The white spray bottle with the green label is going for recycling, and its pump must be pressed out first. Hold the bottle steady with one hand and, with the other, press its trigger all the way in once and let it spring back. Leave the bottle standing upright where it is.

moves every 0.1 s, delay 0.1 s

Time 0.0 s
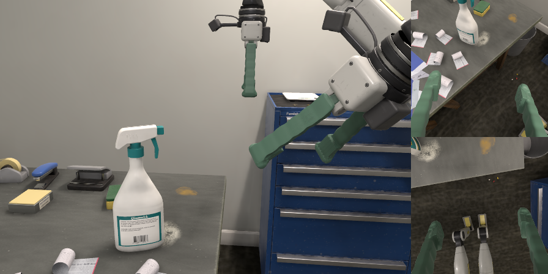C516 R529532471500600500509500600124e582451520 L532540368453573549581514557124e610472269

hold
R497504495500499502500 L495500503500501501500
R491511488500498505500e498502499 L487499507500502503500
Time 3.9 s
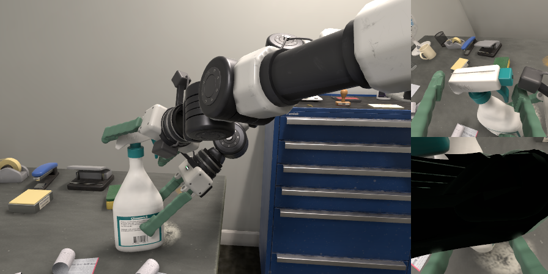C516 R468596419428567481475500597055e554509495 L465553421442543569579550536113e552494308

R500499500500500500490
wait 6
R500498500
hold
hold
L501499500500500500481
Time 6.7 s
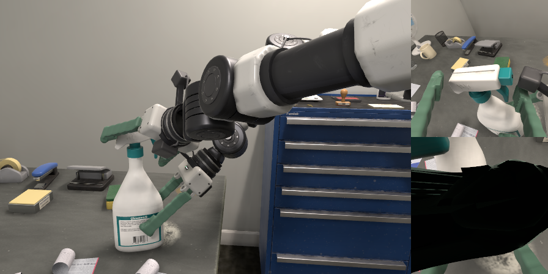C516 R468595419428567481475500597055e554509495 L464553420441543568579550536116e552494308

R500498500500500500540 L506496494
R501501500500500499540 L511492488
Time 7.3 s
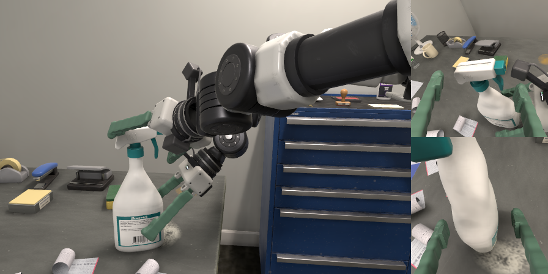C516 R468595419428566481475500597104e554509495 L471548414441543568579550536116e558491301

R510491503 L517488481e517497479
R519482505 L517488481e518497479
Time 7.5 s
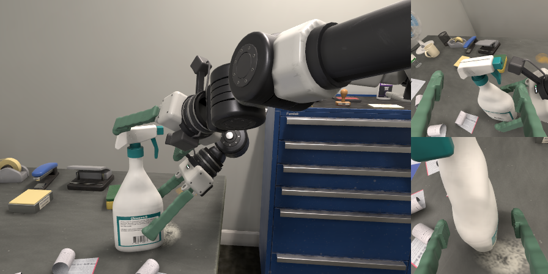C516 R469595419428566481475500597104e554509495 L473546410441543568579550536116e561489296

R527474507 L516487481
R532471509e505475517 L517488481
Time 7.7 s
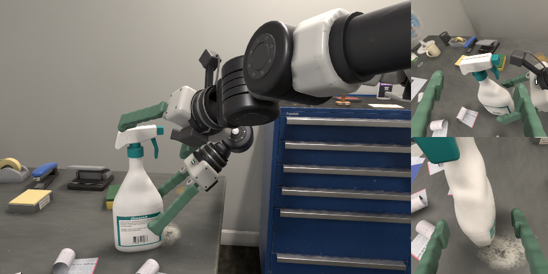C516 R473591420428566481475500597104e554506498 L478543405441543568579550536116e565489291

R532471509e505473514 L516488482
R532471508e506473511 L512491486
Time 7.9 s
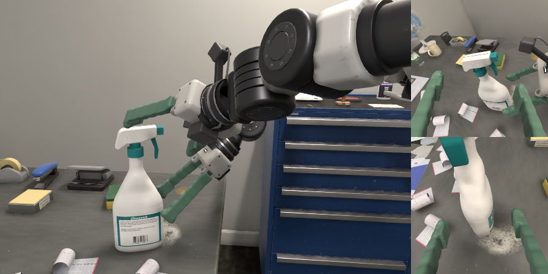C516 R478586421428566481475500597104e555500502 L481541402441543568579550537116e569488287

R530473508e507475510 L507495491
R522479507e506481508
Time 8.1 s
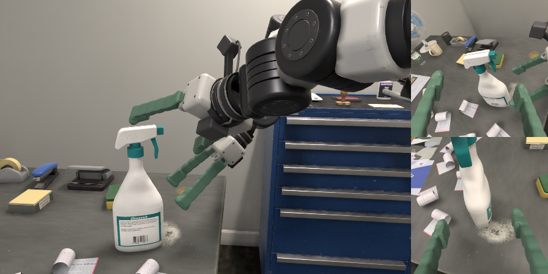C516 R487578424427566481474500597104e556495505 L484538397441543568579550536116e573488283

R514488504
R506494501
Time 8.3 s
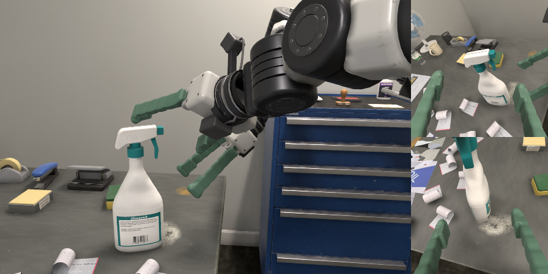C516 R491574425427566481474500597104e558490507 L485538396441543568579550536116e574488282

L500501500
hold
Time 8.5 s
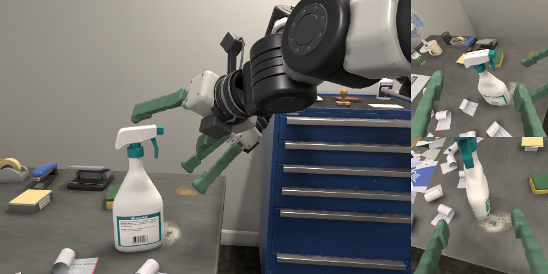C516 R493572426428566481475500597104e558489507 L485538397441543568579550536116e574487282

hold
hold
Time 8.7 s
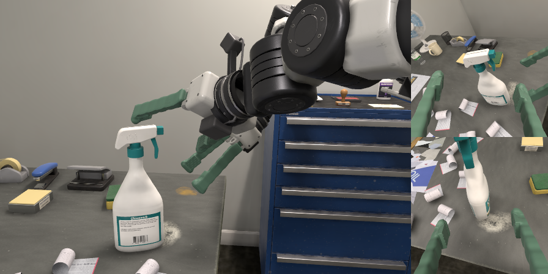C516 R493572425428566481475500597104e558489507 L485538397441543569579550536116e574487282

hold
R500501500
hold
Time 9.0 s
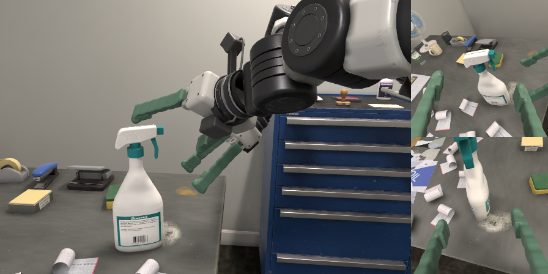C516 R493572426428566481475500597104e558489507 L485538397441543568579550536116e574487282

R500501500
hold
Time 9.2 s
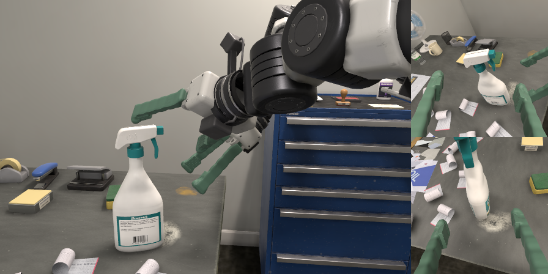C516 R493572426428566481475500597104e558489507 L485538397441543568579550536116e574487282

hold
hold
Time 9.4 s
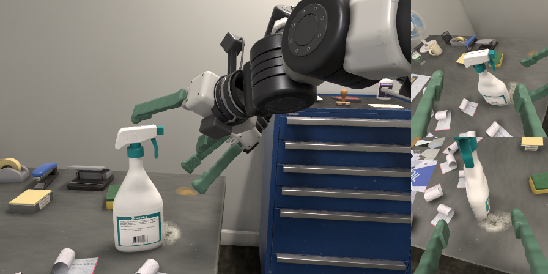C516 R493572426428566481475500597104e558489507 L485538397441543568579550536116e574487282

hold
hold
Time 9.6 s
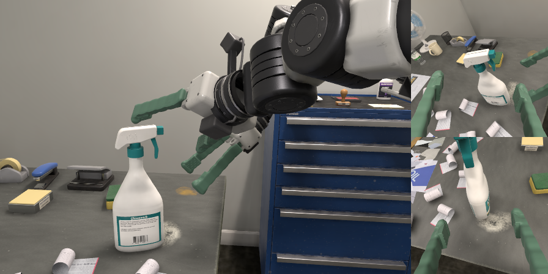C516 R493572426428566481475500597104e558489507 L485538397441543568579550536116e574487282

hold
hold
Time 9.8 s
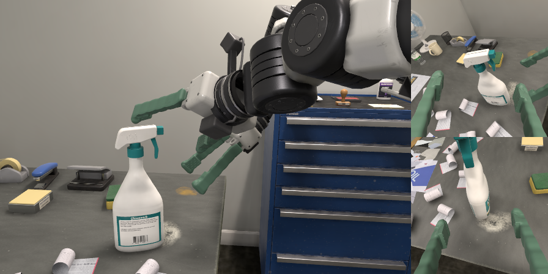C516 R493572426428566481475500597104e558489507 L485538397441543568579550536116e574487282

done
